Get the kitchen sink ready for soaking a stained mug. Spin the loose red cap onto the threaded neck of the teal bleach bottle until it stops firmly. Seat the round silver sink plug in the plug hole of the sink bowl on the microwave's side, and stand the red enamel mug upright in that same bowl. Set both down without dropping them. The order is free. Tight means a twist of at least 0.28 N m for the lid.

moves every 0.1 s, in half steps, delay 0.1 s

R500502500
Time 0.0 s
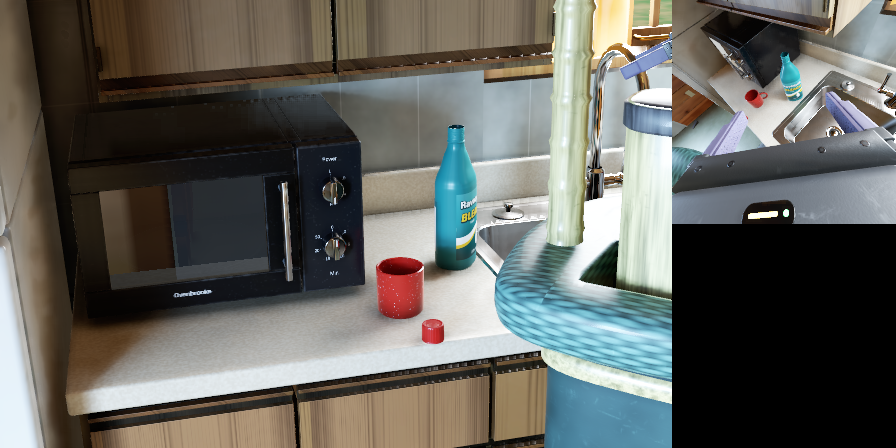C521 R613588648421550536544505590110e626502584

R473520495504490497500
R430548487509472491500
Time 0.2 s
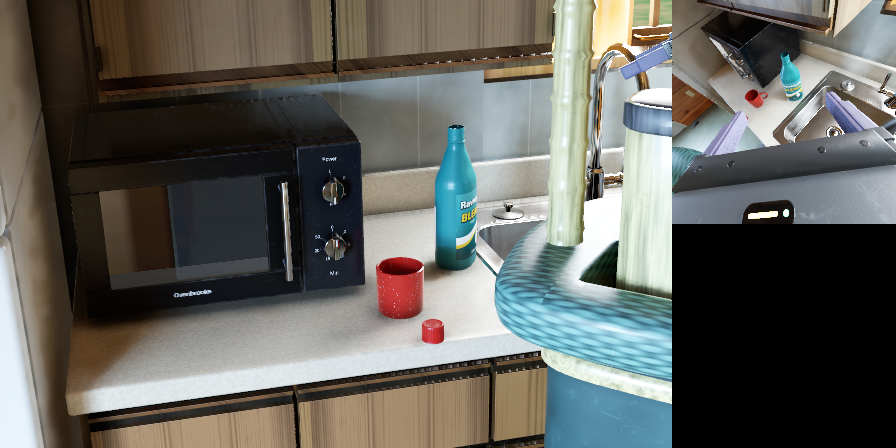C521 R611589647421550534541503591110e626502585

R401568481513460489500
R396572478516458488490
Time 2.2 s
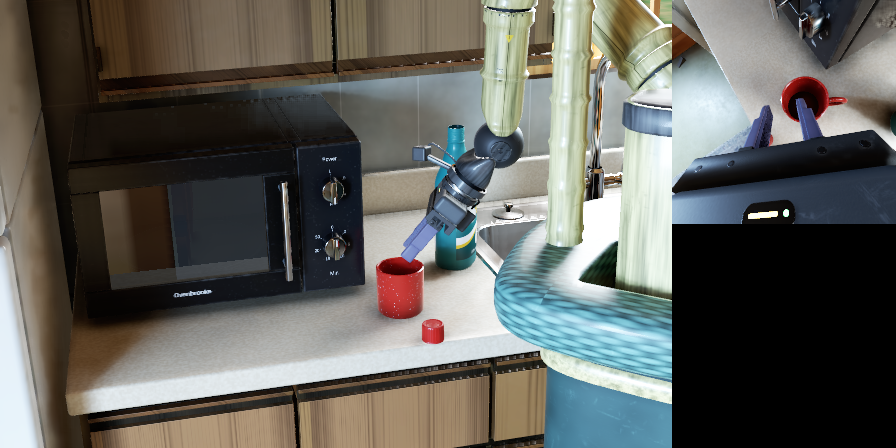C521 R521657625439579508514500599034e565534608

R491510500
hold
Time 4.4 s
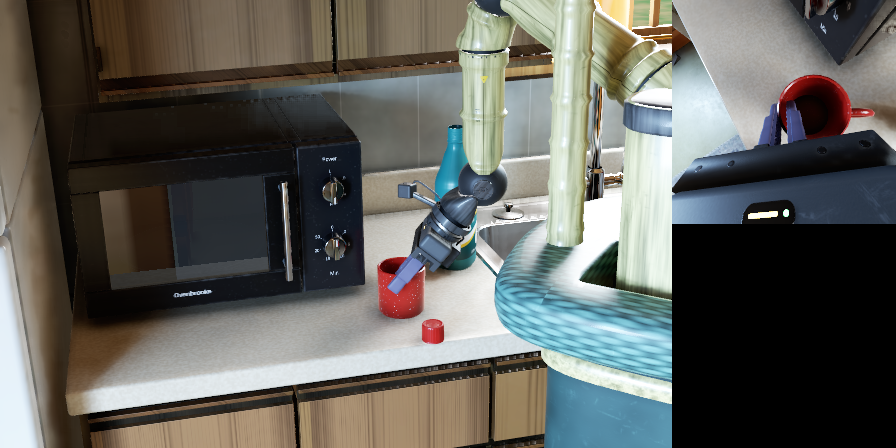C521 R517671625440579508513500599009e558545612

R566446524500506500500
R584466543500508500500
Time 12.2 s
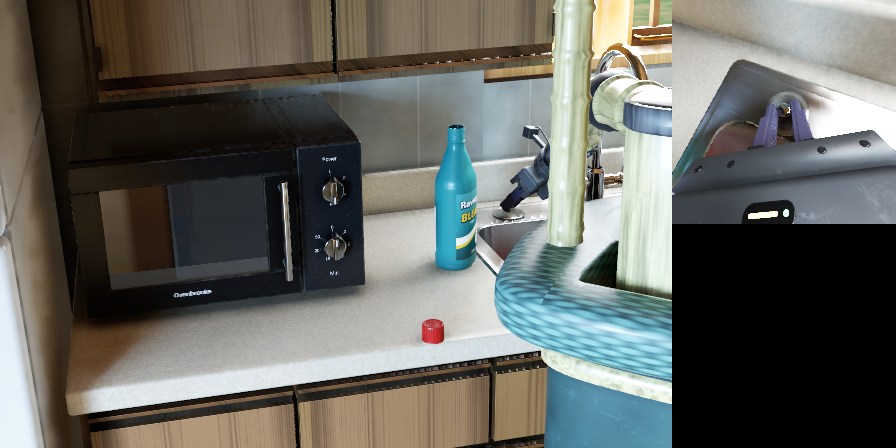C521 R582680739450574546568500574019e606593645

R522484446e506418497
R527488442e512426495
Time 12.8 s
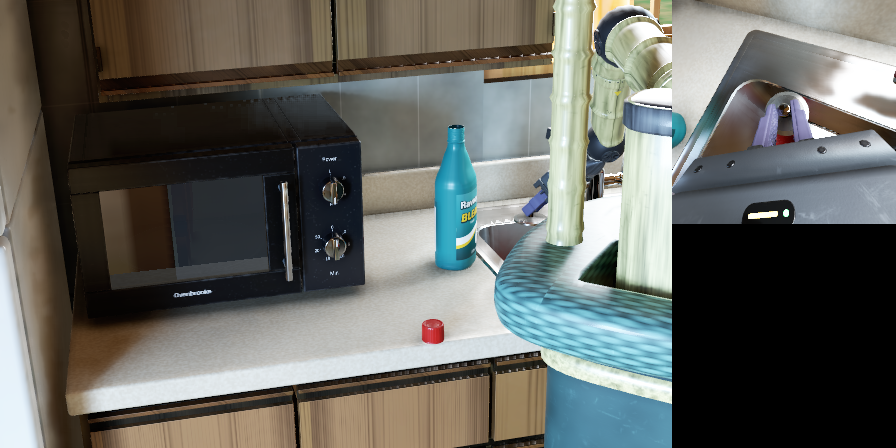C521 R592677719450574546568500574019e614571644

R574542417
R567558429e545518501
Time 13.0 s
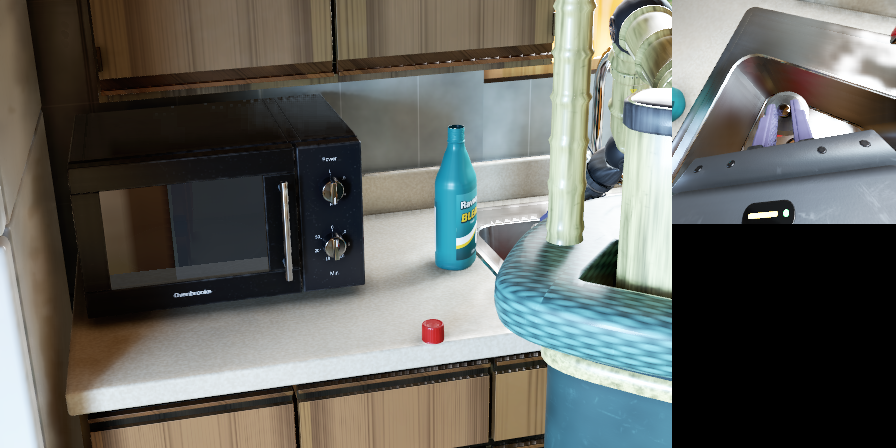C521 R600681709451574546568500573019e620570643

R560578444e540546506
R546596466500502500500e531574510
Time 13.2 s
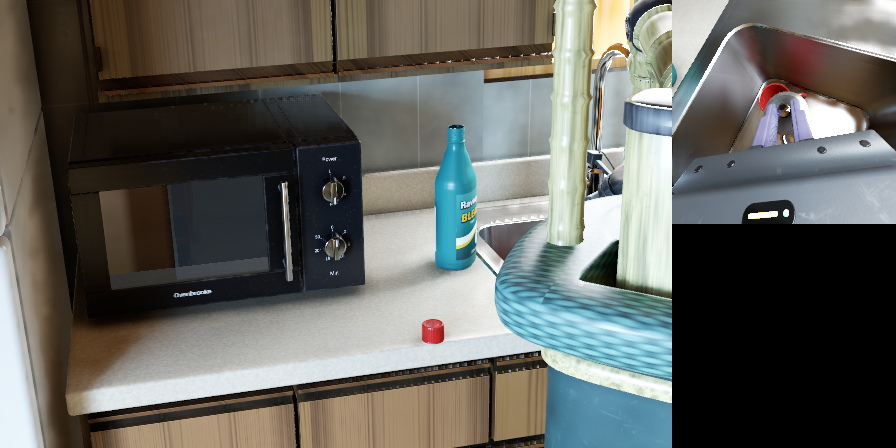C521 R607687702450574546568500574019e624575644

R530606487e522594510
R516600500e516590504
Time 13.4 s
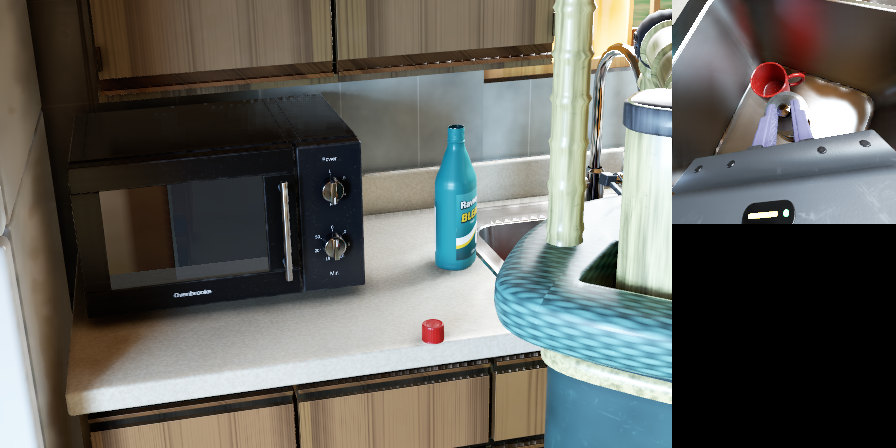C521 R612698699451574546568500573019e627585645

R508580502
R504560500
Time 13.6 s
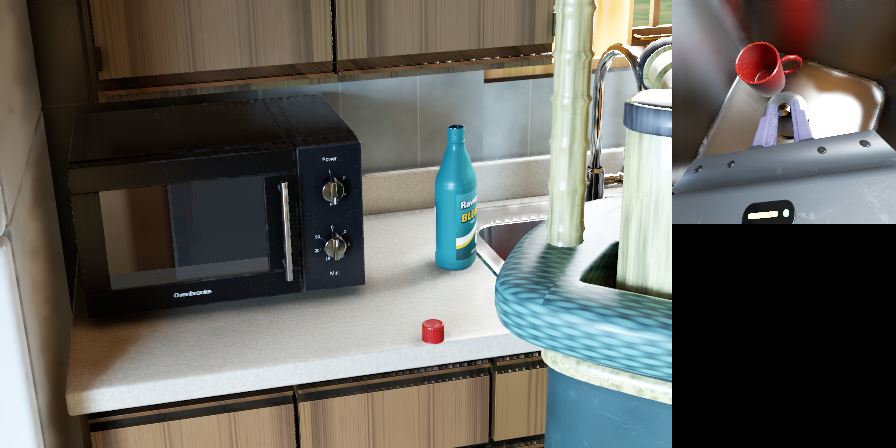C521 R613708699451574546568500573019e629594645

R502546501
R500534500
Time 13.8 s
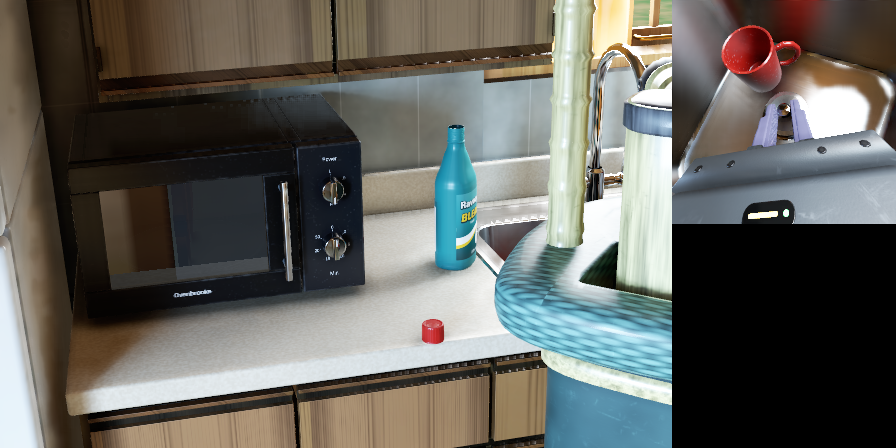C521 R613714699451574546568500573019e629600645

R500522500
R500512500
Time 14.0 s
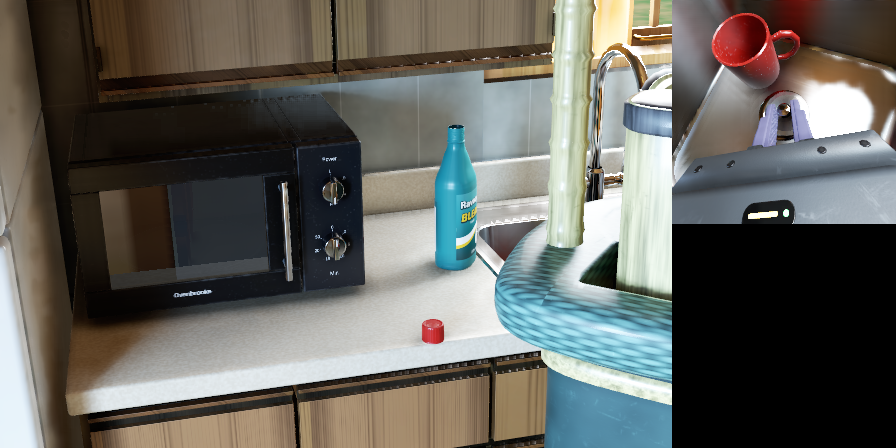C521 R613718699451574546568500573019e629602645

hold
hold
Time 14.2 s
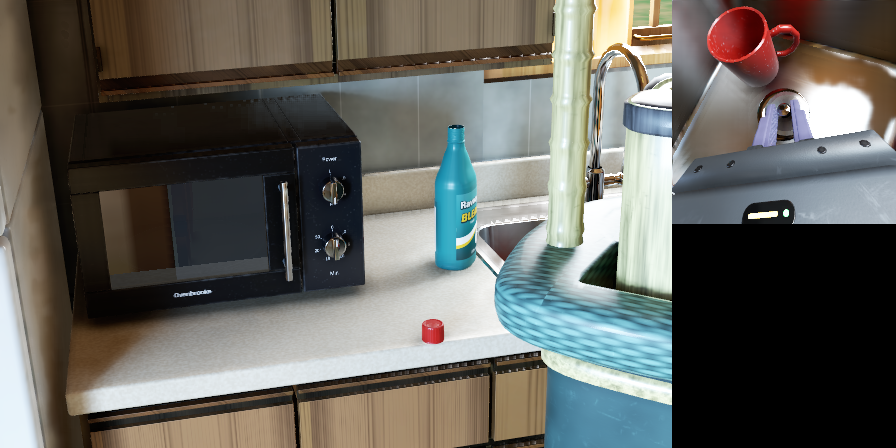C521 R613718699451574546568500573019e629603644

R498504499
R492512498e488508501
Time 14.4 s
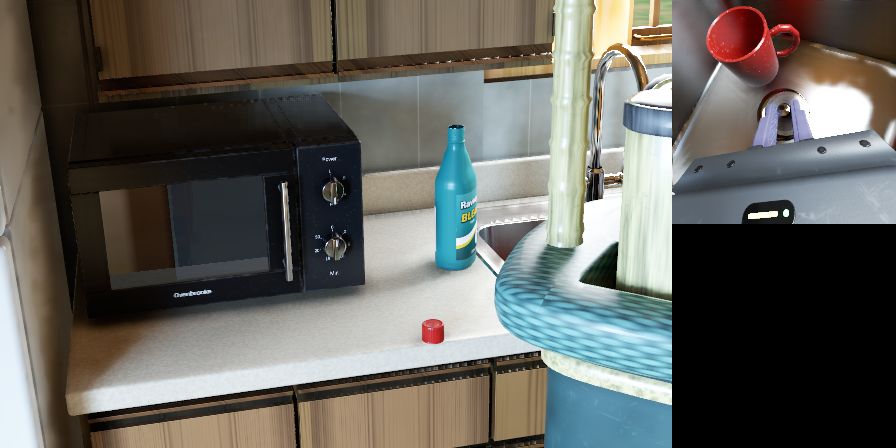C521 R613718699451574546568500573019e629603644

R488522498
R488526498
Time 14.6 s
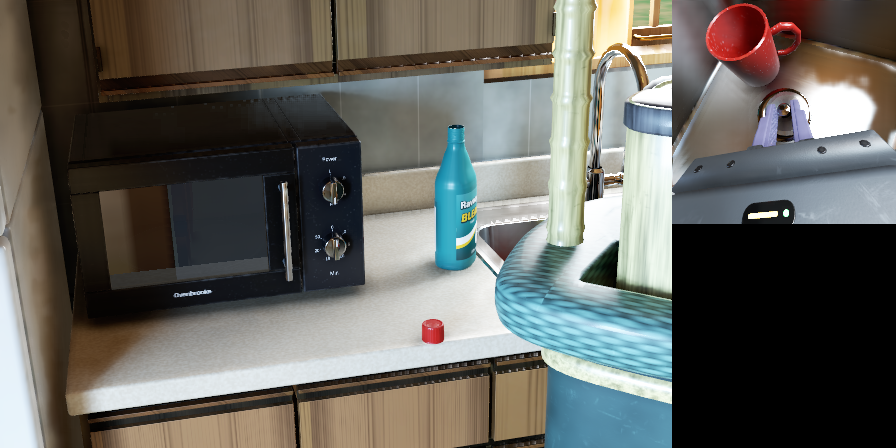C521 R612721699451574546568500573019e628605644

R494522499
R498516499
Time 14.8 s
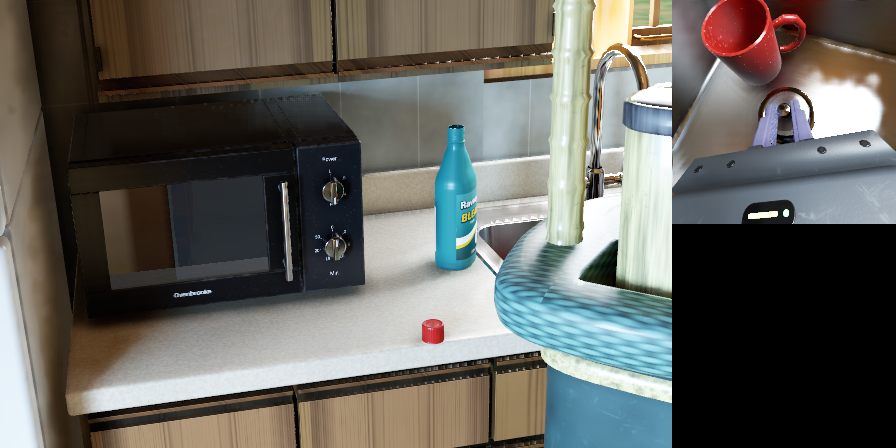C521 R611723699451574546568500573019e627607644

R500510500
hold
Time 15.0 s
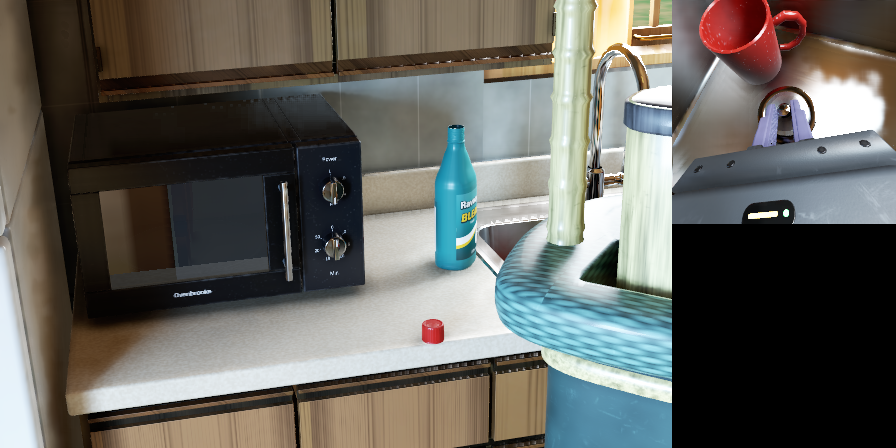C521 R611723699450573546568500573019e628608644

hold
R500508500
R500504500498500499512
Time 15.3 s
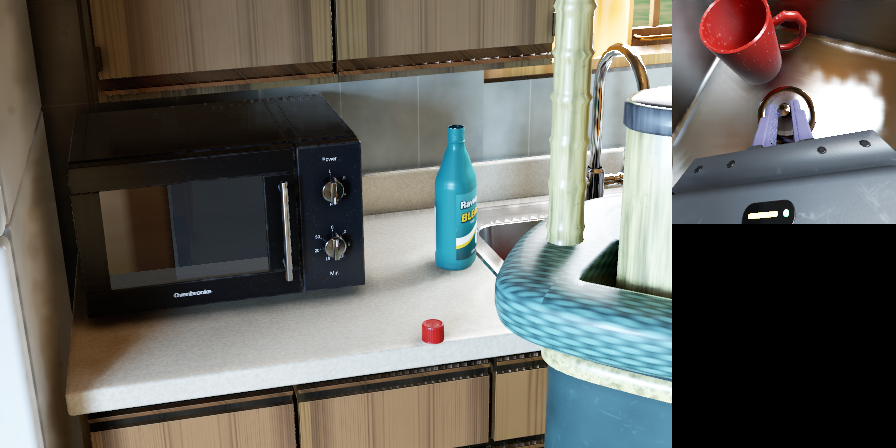C521 R611723699450573546568500573019e628608644

hold
hold
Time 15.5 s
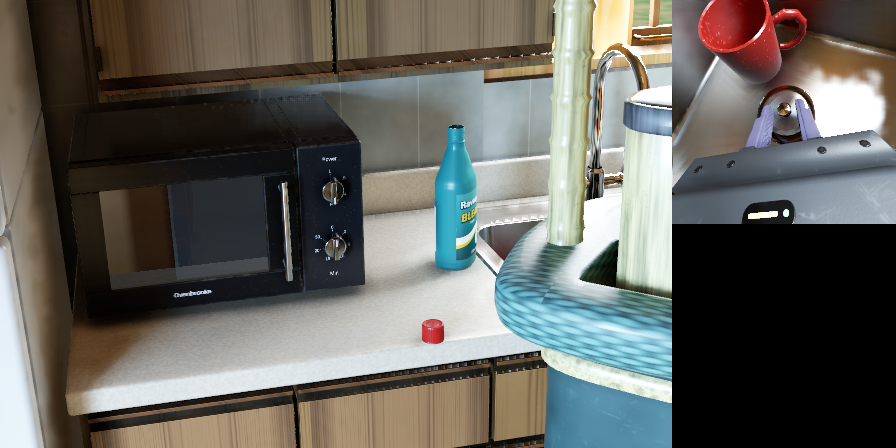C521 R611723699451574546568500573031e628608644

hold
R499492497
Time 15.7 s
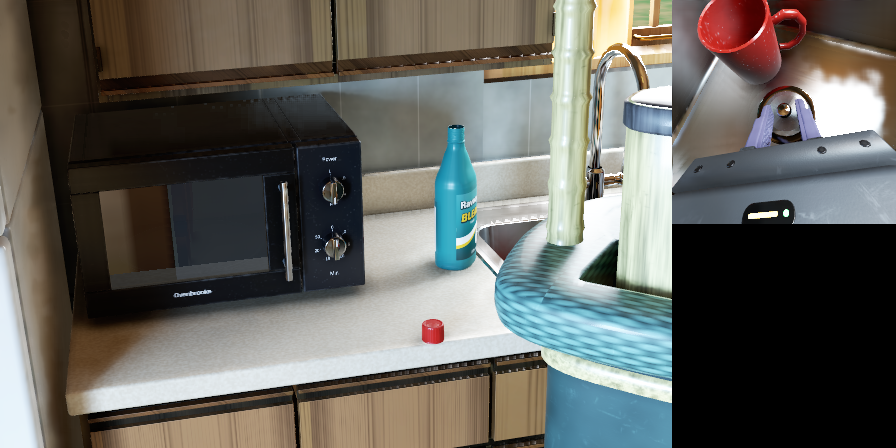C521 R611723699451574546568500573031e627608644

R490452493502500501500
R479406484504500502500e487396511
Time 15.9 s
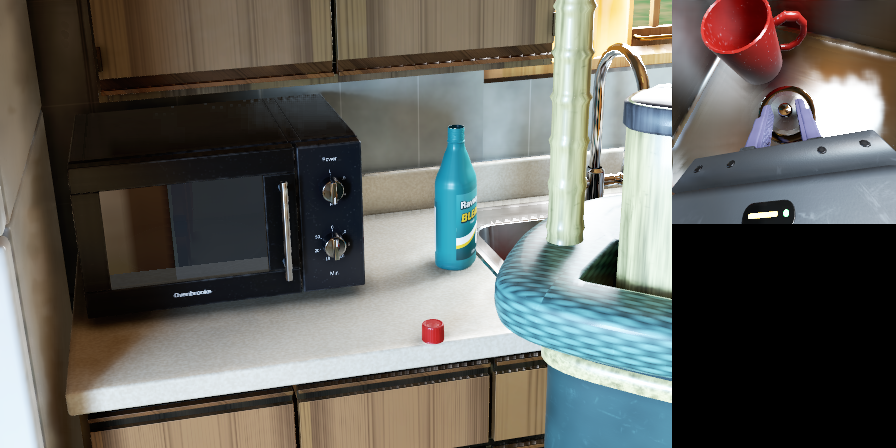C521 R610719698451574546568500573031e627603645

R464388474506498506500
R451390465508496511500
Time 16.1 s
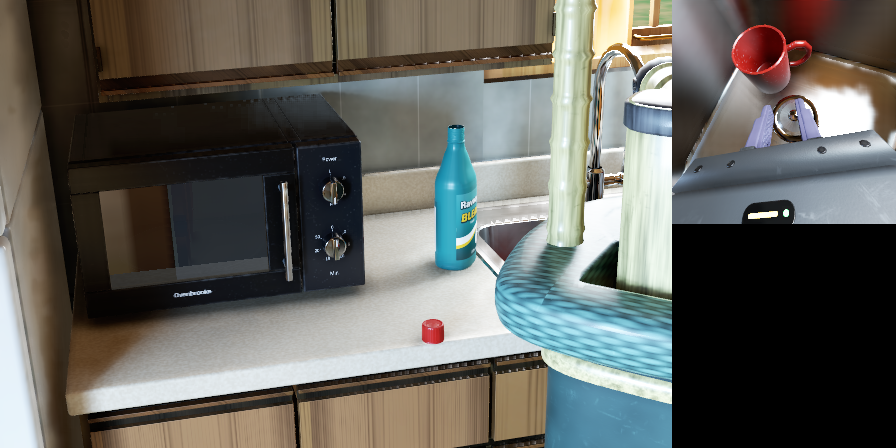C521 R607706695449572548568499573031e626590645

R446394462507496513500
R444396461508496511500e482404488
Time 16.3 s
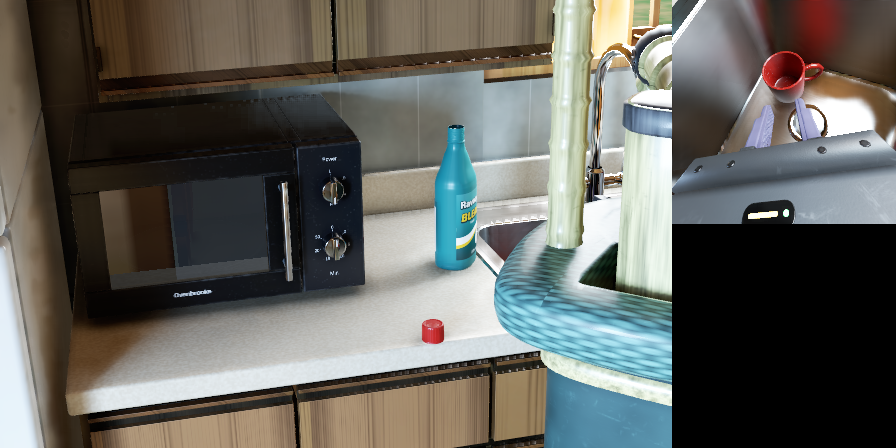C521 R601694691446568549568500574031e625579644

R439396461509496512500e475406484
R436398463509496512526e475410480
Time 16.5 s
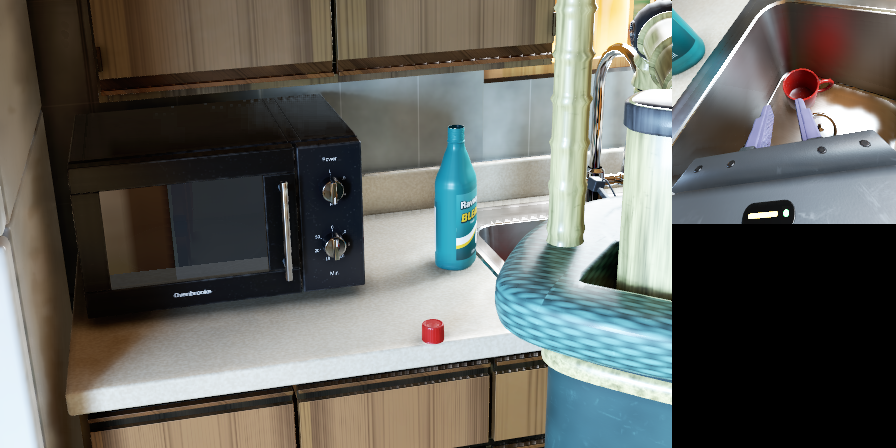C521 R595682687442564551567500574031e622568643

R432402466507494508500e469410472
R428404468503494506540e463408467
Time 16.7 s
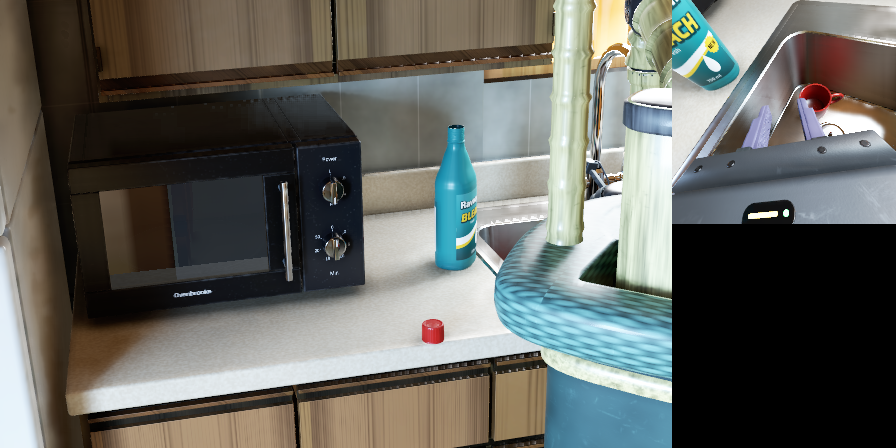C521 R587671684440560552565500576057e619559640

R423406470503496504528
R422410472503496504533
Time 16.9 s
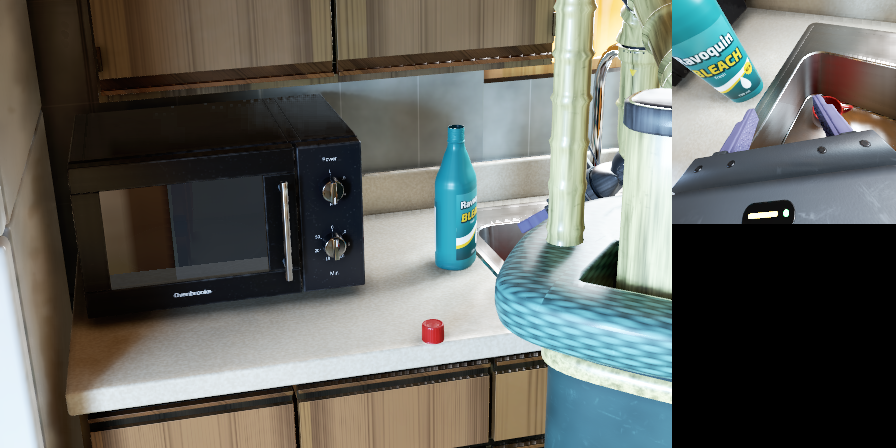C521 R579661681438559552564500576085e614549636

R422418476504496505500
R428430482504496505500
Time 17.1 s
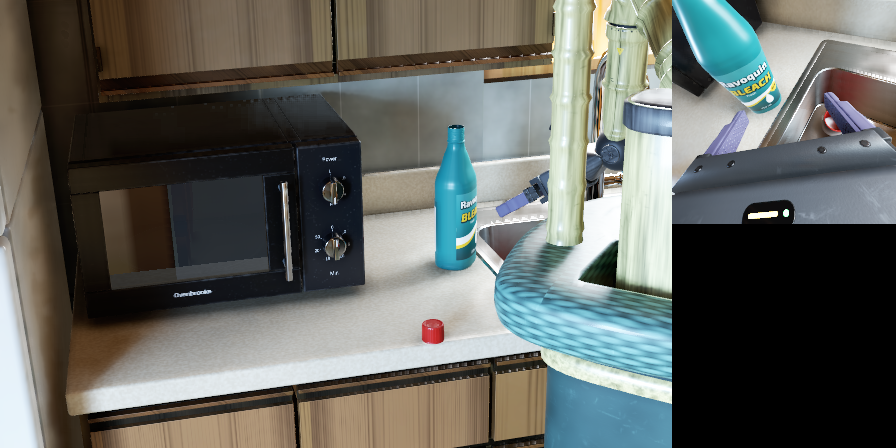C521 R571651678437557552563500577110e610541631

R440450486
R453468491
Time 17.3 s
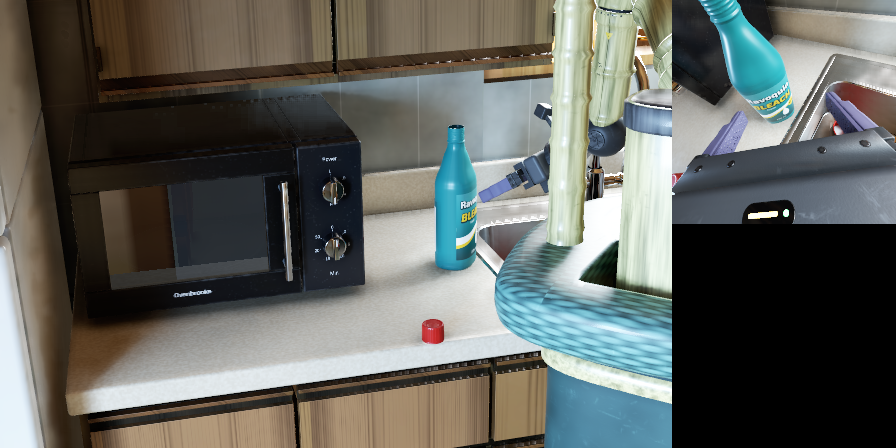C521 R564645676435556552563500578110e606536628

R467484498
R479494500
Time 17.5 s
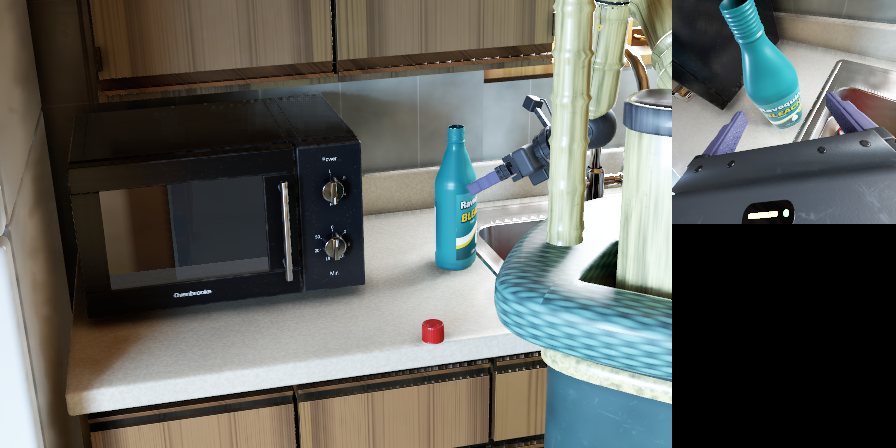C521 R560643676435556552562500578110e604535626

R491498500
hold
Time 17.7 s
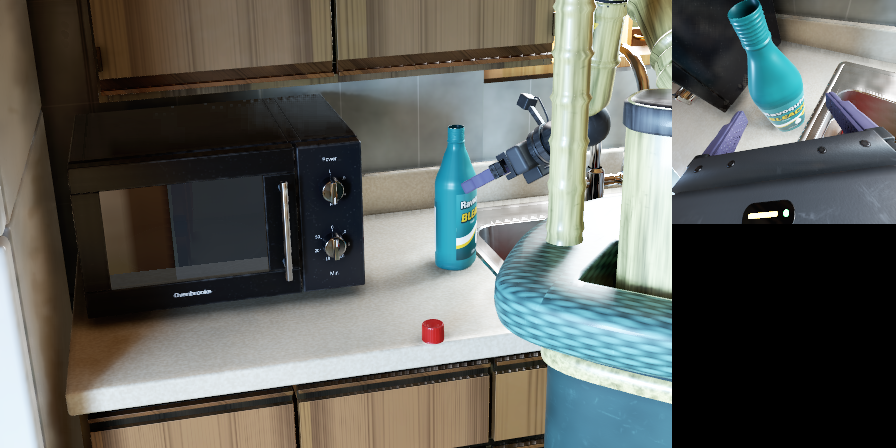C521 R559643676435556552562500578110e603534626

R500502500
hold
R496506503
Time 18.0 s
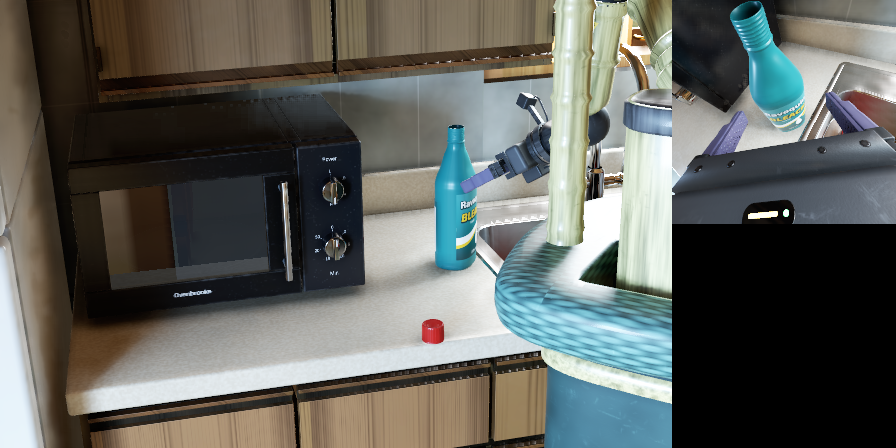C521 R559643676435556552562500578110e603534626

R480518512
R462532520
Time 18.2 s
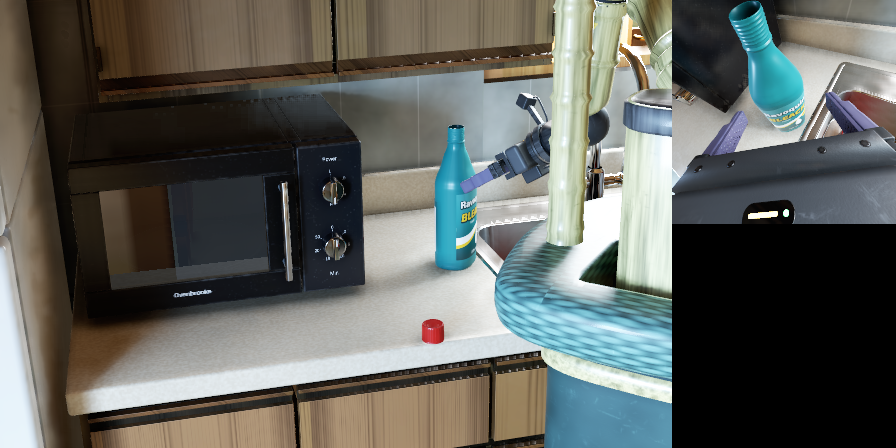C521 R558643677435556552562500578110e602536627

R454538527
R455536526
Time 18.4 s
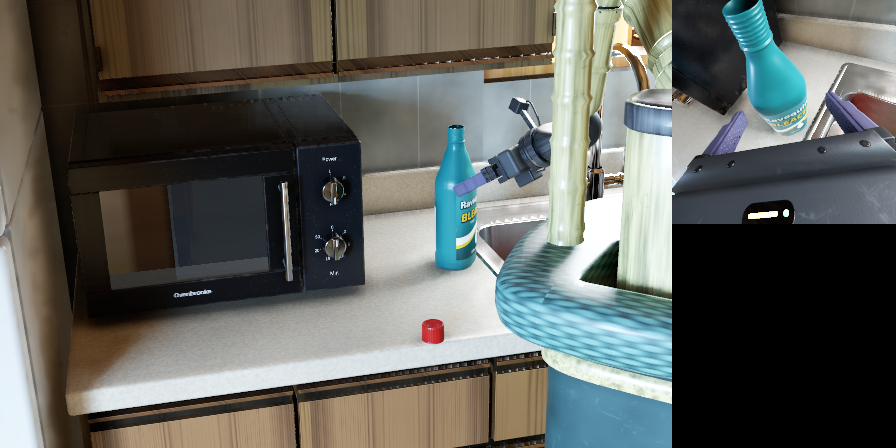C521 R553647679435556552562500578110e598540629

R464530521
R472524514
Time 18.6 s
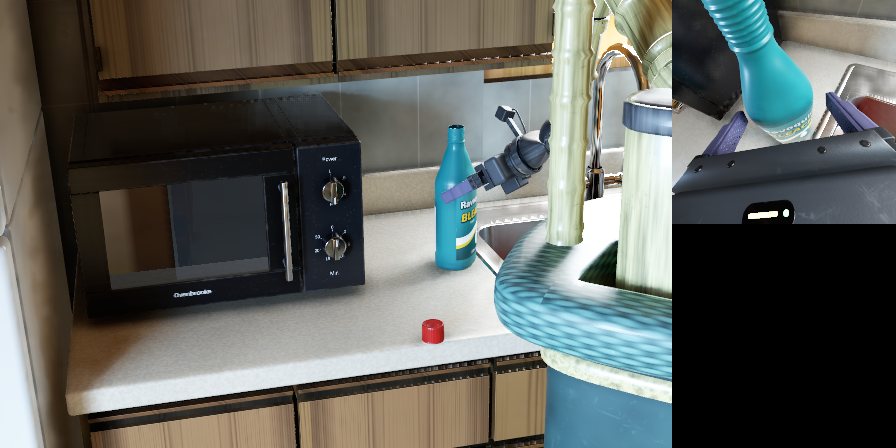C521 R548651682435556552562500578110e596544631

R481516510
R487510507
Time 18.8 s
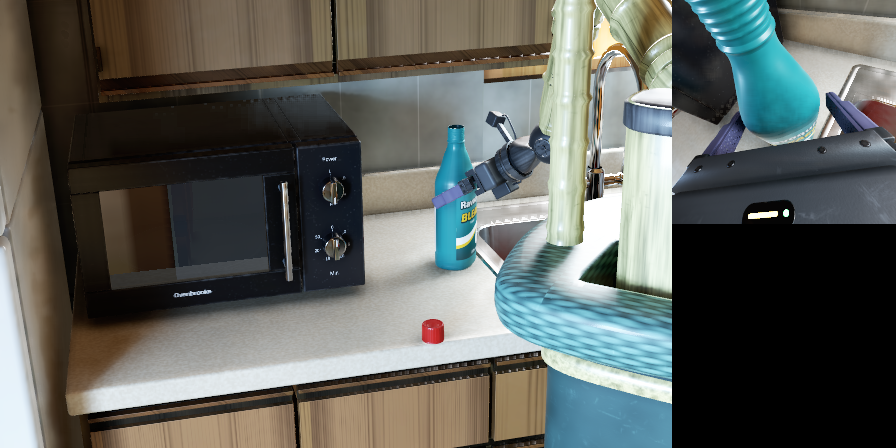C521 R546653684435556552562500578110e594546632

hold
R498504499
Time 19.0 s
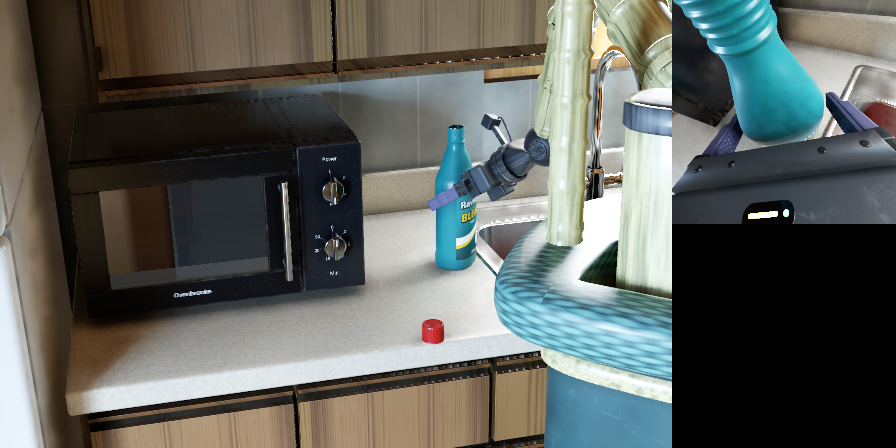C521 R545654684435556552562500578110e594547632

R501502498500500500460
R501502498500500500460
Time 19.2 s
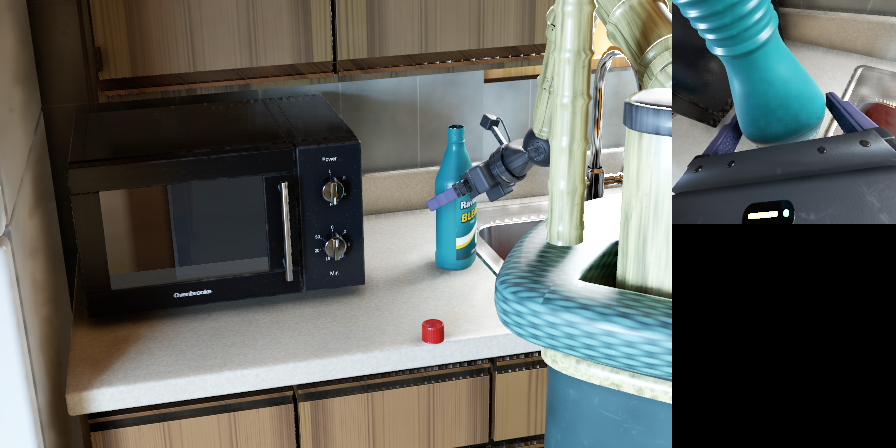C521 R544654684435556552562500578108e594547632

R500502500500500500460
R500502500500500500490
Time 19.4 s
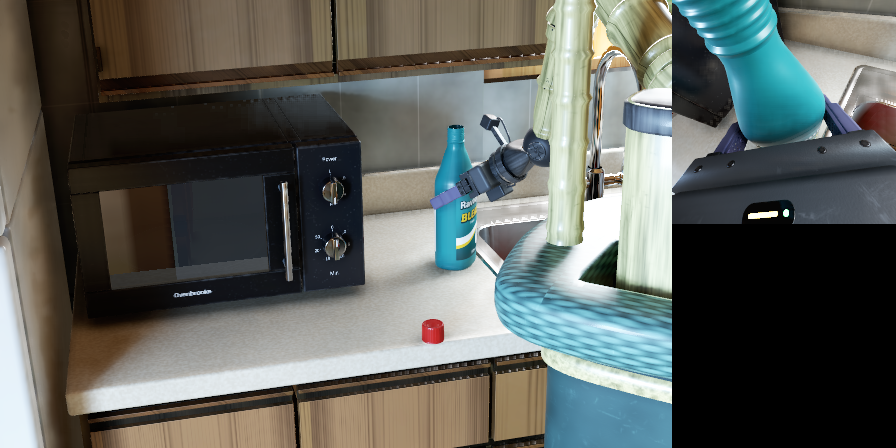C521 R545654684435556552562500578087e594547632

R500502500500500500490
R498502499500500500490
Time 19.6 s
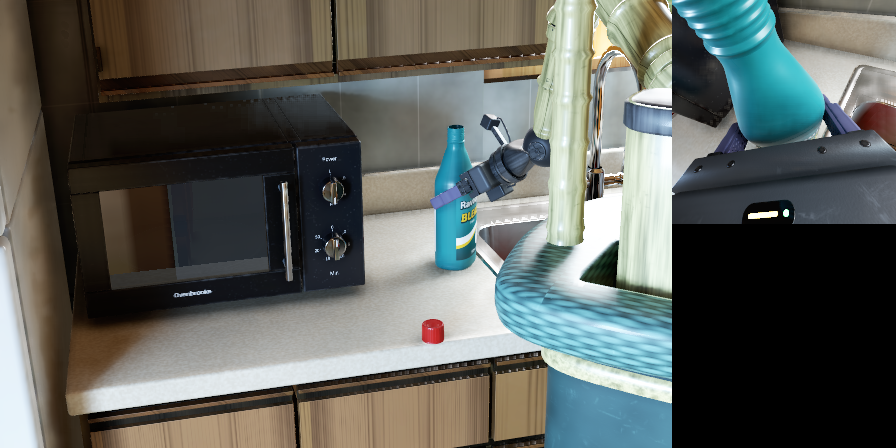C521 R545654684435556552562500578087e594547632

hold
hold
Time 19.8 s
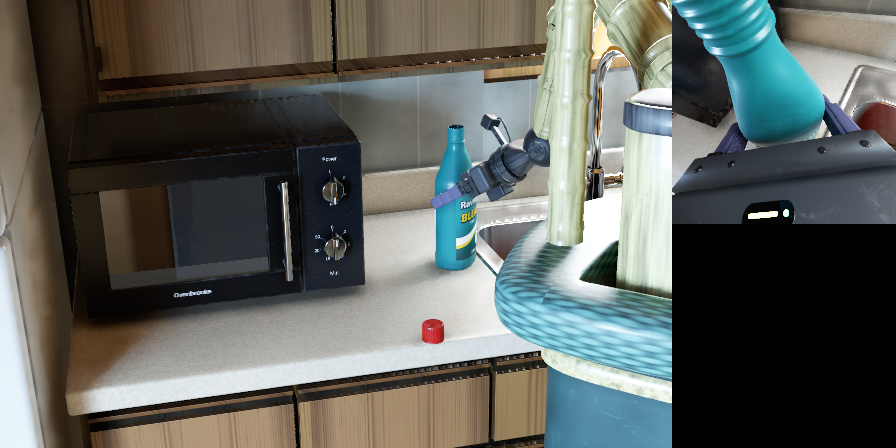C521 R545654684435556552562500578087e594547632

hold
hold
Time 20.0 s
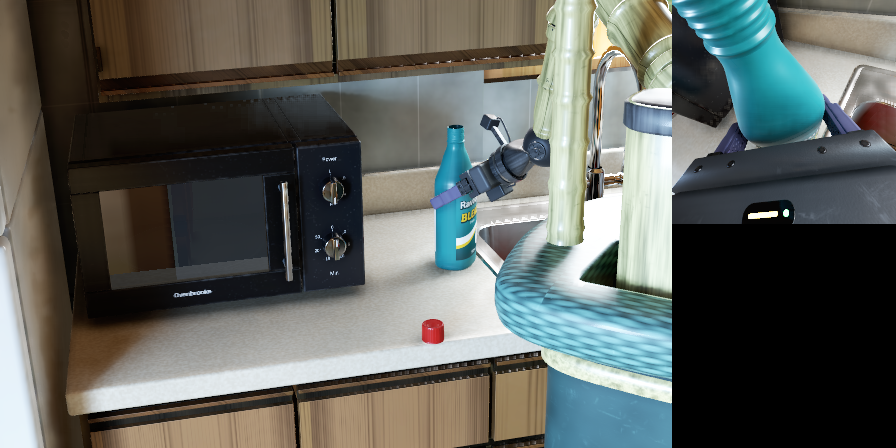C521 R545654684435556552562500578087e594546632

R503484477502494501500
R507468449502486501500
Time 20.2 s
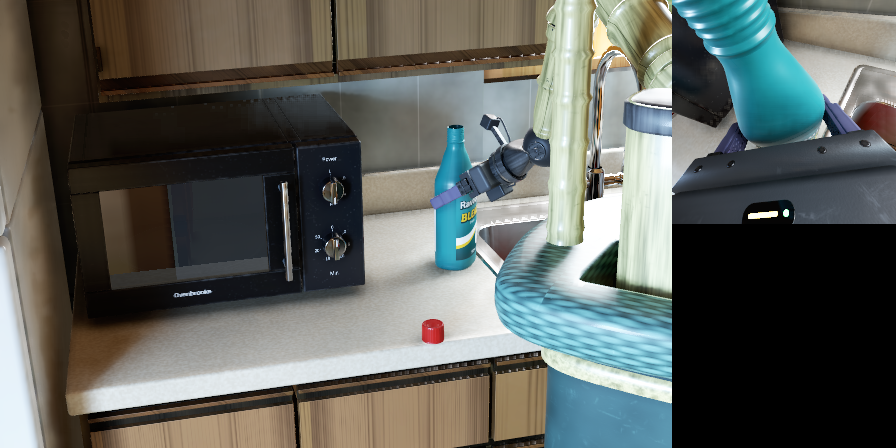C521 R545654684435556551562500579087e594545631

R510470422502480501500
R516486398500474500500
